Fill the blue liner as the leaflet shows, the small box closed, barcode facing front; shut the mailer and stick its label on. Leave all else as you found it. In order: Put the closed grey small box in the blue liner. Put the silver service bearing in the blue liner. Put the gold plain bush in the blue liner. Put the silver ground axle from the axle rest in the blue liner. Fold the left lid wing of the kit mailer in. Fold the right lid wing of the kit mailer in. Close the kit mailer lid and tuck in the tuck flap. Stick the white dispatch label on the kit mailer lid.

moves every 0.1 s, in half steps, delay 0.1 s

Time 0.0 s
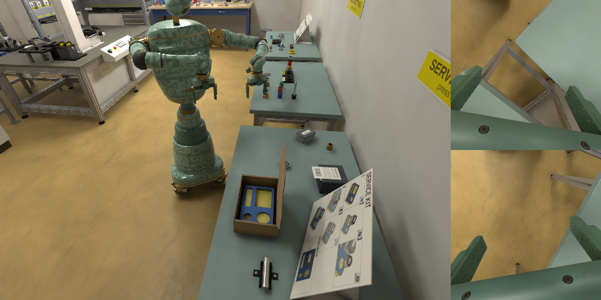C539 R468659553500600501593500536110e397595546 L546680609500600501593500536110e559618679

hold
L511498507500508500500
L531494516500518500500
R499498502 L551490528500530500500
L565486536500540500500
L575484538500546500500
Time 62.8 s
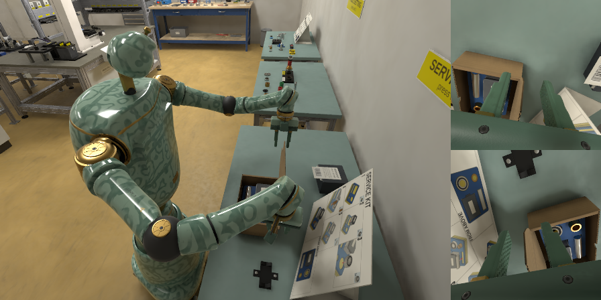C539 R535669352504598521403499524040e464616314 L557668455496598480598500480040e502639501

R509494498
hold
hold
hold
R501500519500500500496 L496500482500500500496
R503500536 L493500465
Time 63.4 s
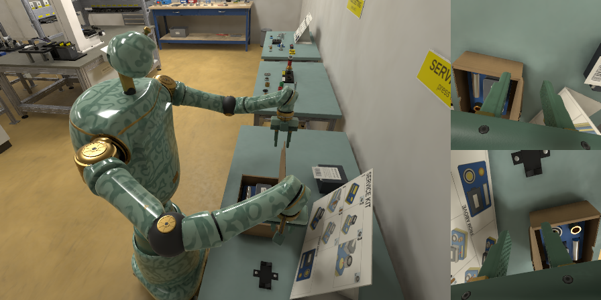C539 R537668351503598521402500518040e467616317 L557668455496598480598500480040e502639501

R504500547 L489500454500500500496
R506500547500502500496 L490500452
R505500543 L491500456500498500496
R504498532501500498496 L494498467
R502498517 L496498482500500500496
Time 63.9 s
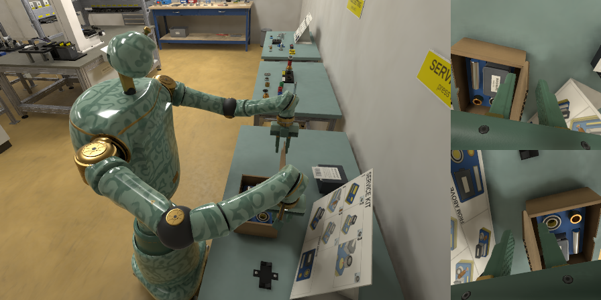C539 R539669363503598521402499518028e471616322 L555668444496598480598500481028e503639494

R500498506500500500496
L498498499499500498496
R498498499500500500496
L498500499500500500496
R498500499500500500496 L498500499
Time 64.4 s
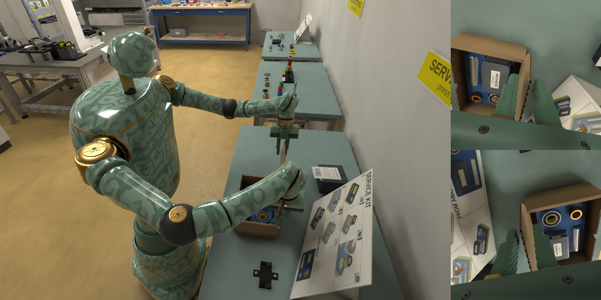C539 R539668364504598521402500518020e471616322 L555668442497598479598499481020e503639494

L500498500500500500496
R499500502500500500496 L499498502
L499498502500500500497
R498498499500500500497
L498500499500500500497
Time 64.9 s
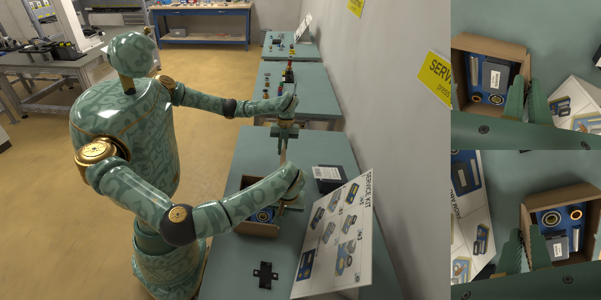C539 R539669364504598521402500518012e471616323 L555668442496598479598500481008e503639494

R500498500500500500497
hold
R498498501500502500497
R495498503500508500500 L496500501500492500497
R491498502500516500500 L492500500500484500500
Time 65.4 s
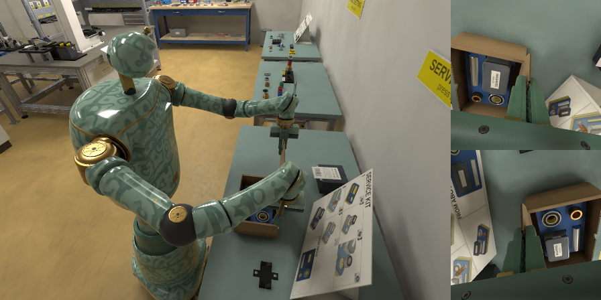C539 R539669364504598521402500519002e471616322 L555668442496598479598500481003e503639494

R486498505500530500506 L485500500500470500500
R481498508500542500500 L482500499500458500506e492514521
R479498511500554500500 L478500498499446502500e491514525
R477498515502562501500 L474500495499436502500e491508525
R476498519501566502500 L472500490499430502500e494502523
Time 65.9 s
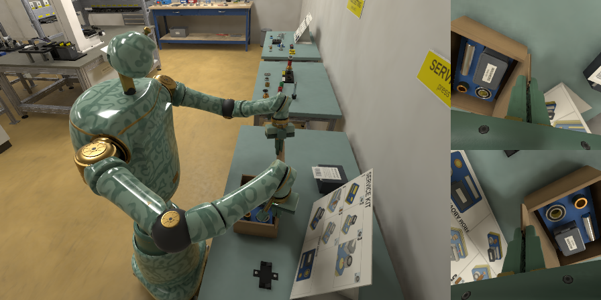C539 R536669365511598518413501548002e468615318 L551668442503598479599499511003e501642499

R478498521501570502500 L472500488499428502500e497500518
R479500525502570499500 L473500485498428499500e499498512
R480500528501570496500 L474500483498430499500e500496506
R482502530502570494500 L473502478497430497500
R481504532502570492500 L473502478496430493500
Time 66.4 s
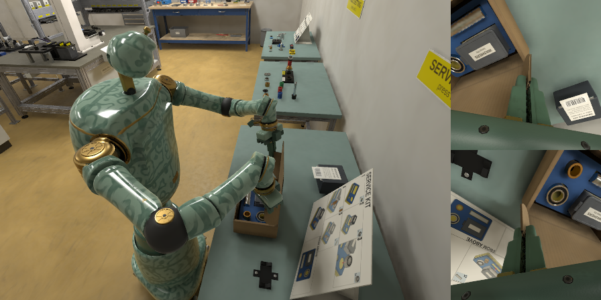C539 R531669370521597508459502591003e466610316 L545668439516597485572499569003e500642504

R483504533504566491500e517474521 L475504477492432490500
R484506529505560489500 L477506477490438489500
R483510526504550485500 L476508481490448485500
R481512524504540478500 L475512485489460480500e490520497
R476516519501530473500 L473516491488470476500
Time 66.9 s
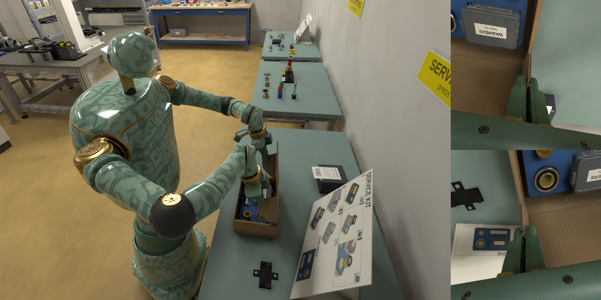C539 R527670377533594494516500599003e470604320 L538670434533594493522499598003e500641504

R473522516499520471500 L472520495489480472500
R472526511496510468500 L473524499490490468500
R471530509495502465500 L472528503493496465500
R471532507493498465500 L474532505493500463500
R474534505493496465500 L478532506495504464500
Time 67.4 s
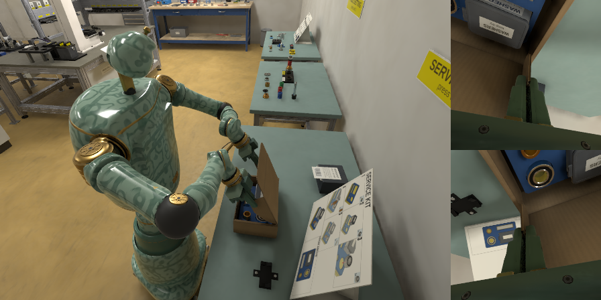C539 R520675381558580485531495595003e471608322 L531675434559581492506506600003e494651507

R478534505492494467500e497570503 L480532505497504466500
R481532503492494469500e489584503 L482532506496504468500
R485530502493496471500e482584499 L486528505497502472500
R489524503494498476500e479576501 L489524503498500477500
R491518502496498482500e480558499 L491518502496500482500
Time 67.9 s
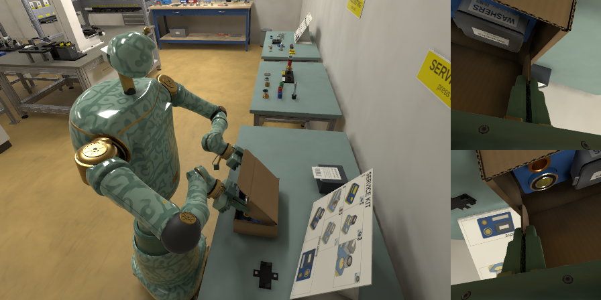C539 R515683382579558482527493596003e470626323 L526683435580558486511507599003e486658514

R495512503499498489500e484538498 L494512500499500489500
R498506501 L496506499499500496500
hold
R498500501500500500500
hold
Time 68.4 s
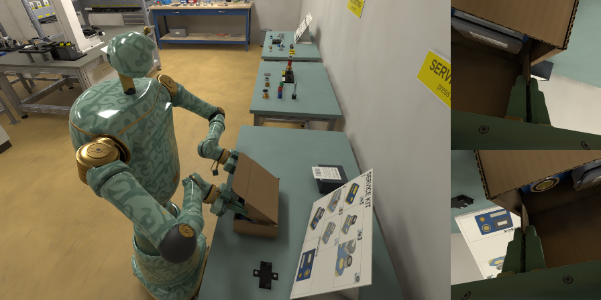C539 R514686382585550482525492596002e466635323 L525686435586549485512508599003e484660515

R499500502 L498500499
R499500502500498500517
hold
hold
hold
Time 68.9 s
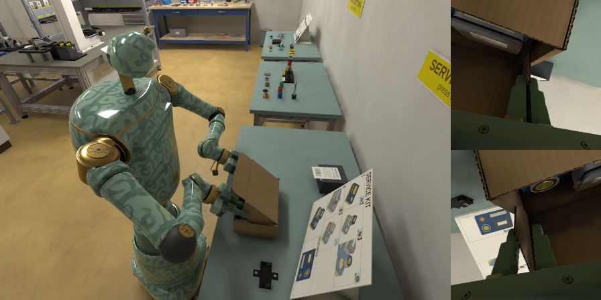C539 R514686382585550482525492596020e466636323 L525686435586549485512508599003e484660515

R498498499
R488488499e487512493
R476478498e477524486
R469474494e468530481
R470474488e466528481
R474480483e468518479
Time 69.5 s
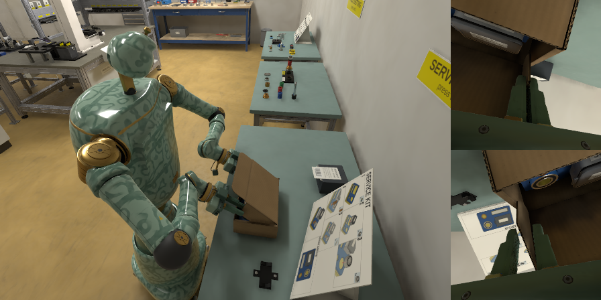C539 R510683382585550482525492597019e462639320 L525686435586550485512508599003e484660515

R479486478e469510477
R485492463e462496465
R487498447e456478453
R488500443504498501500e456460447
R491498448509496504500e454450448
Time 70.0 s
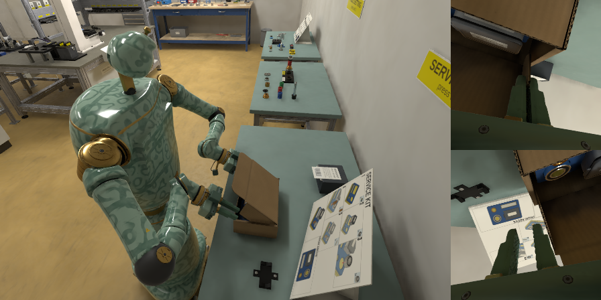C539 R504680373585550482525492596019e453640312 L525686435586550485512508599003e484660515

R493496465520492509500e448440447
R496494482531486514503
R498490499545480518500
R499488512552476522504
R499484518556474523500
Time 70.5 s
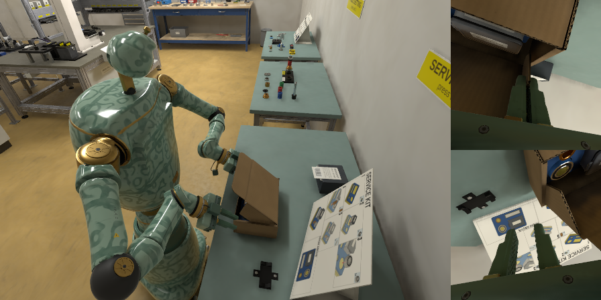C539 R503679366580560502518473594022e438625298 L525686435586550485512508599003e484660515

R499482520558472524500
R499482518558472524500
R500480516554476523500
R504482509534486513500
R503490503514494504500e496504501
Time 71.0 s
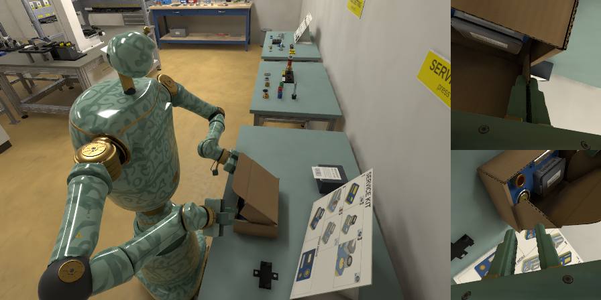C539 R503675370560562550509432573025e424614293 L525686435586550485512508599003e484660515

Re488524499
Re484528498
Re487528501
Re489526501
Re489524501
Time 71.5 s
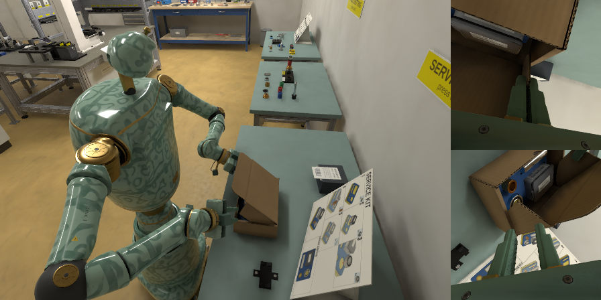C539 R503674371558560555508428569025e421618293 L525686435586550485512508599003e484660515

Re489522501
Re489526503
Re487528503
Re488530505
Re488530505
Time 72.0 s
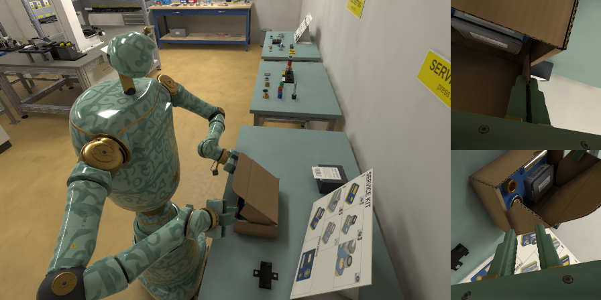C539 R503674371558560555508428569025e418625293 L525686435585550485512508599003e484660515

Re488530505
Re488532507
R499496504509496504503e490530508
R498490508526488511500
R499484510541482517500e501514504
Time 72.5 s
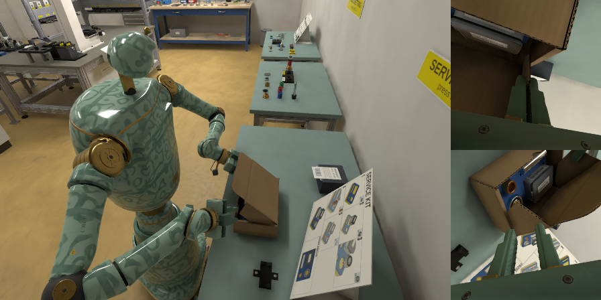C539 R503674371557559557508427567027e415633295 L525686435585550485512508599003e484660515

R501478511550478522500e508528510
R498474514556476523500e516546519
R498470514558474524500
R497468512558474524503
R497468512556474521500e529570541
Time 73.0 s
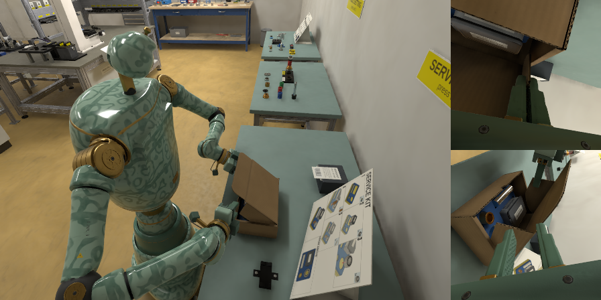C539 R503668374533535588515406532028e418641298 L525686435586550485512508599003e484660515

R497472510551476520500e527578553
R498478508541482517500e521574555
R498484506527488513500e513562551
R499494504514492508500e508540533
hold
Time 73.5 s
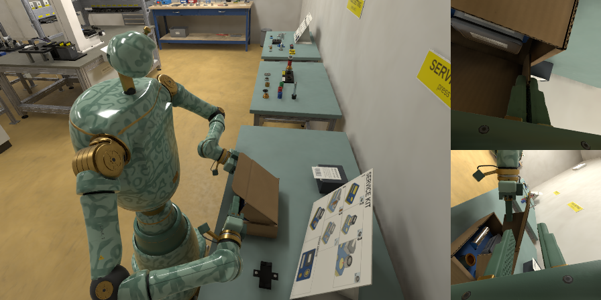C539 R503662376514500599528404496031e424659310 L524686435585550485512508599003e484660515

hold
R500498500499500502500
R498500506503498511500e502506507
R499500510506496522500e506514516
R500502515509494527500e507520520
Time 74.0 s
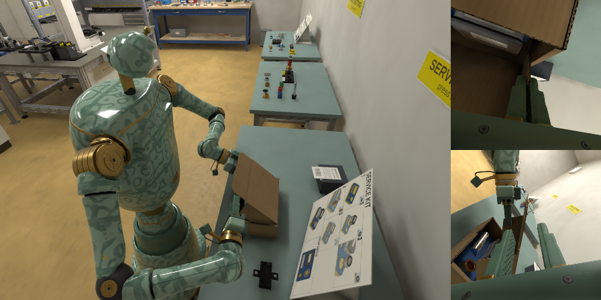C539 R503662376512497599532405494031e425661312 L524686435585550485512508599003e484660515

R500500516511494530500e509520521
R500500516510494532500e507518520
R500500516510494532497e507516520
R501500519509496527500e506514518
R501500521506496522490e506512516
